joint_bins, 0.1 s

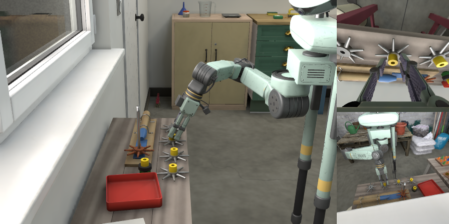R joints 72 93 -72 140 -97 85 -123, 632 8 46, 43 8 -90, -19 98 0, 36. Torso joints 513. Base. Camera 521 1411 644, 9 -93 -35, -100 -9 0

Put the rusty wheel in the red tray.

123 132 132 123 133 131 131 77 128 128 128 128
